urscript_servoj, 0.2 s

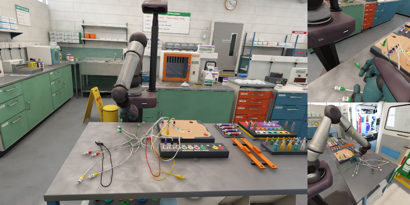R joints -9 41 -20 97 21 86 -129, 374 -20 87, -39 -33 -86, -50 86 -10, 12, tips 18 28 107, 17 66 108, 6 44 75, -10 40 66, -21 40 59. Torso joints 700. Base. Camera 1384 43 506, -95 9 -30, 7 100 5
servoj([-0.1602, 0.7155, -0.3473, 1.7006, 0.3620, 1.5021, -2.2521])
rq_move(224)
set_thumb([0.018, 0.028, 0.107])
set_index([0.017, 0.066, 0.108])
set_middle([0.006, 0.044, 0.075])
set_ring([-0.010, 0.040, 0.066])
set_little([-0.021, 0.040, 0.059])
set_torso([0.700])
set_base([0.000, 0.000, 0.0000])

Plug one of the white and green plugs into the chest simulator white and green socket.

servoj([-0.1123, 0.8291, -0.3289, 1.7000, 0.3038, 1.5091, -2.4359])
rq_move(225)
set_index([0.018, 0.066, 0.108])
set_little([-0.021, 0.040, 0.058])
